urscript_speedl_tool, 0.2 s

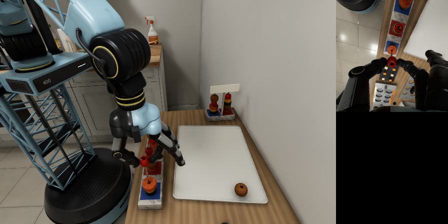R -92 363 319, 0 100 0, 98 0 20, 24, tips 0 -24 176, 30 95 176, 0 22 178, -30 95 177. Camera 546, -4 56 83, 100 7 0

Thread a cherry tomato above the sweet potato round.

speedl(in_tool([-0.004, -0.004, 0.022, 0.00, 0.00, 0.00]), a=5)
rq_move(240)
set_thumb([0.000, 0.000, 0.000])
set_index([0.000, 0.000, 0.000])
set_middle([0.000, 0.000, 0.000])
set_ring([0.000, 0.000, 0.000])
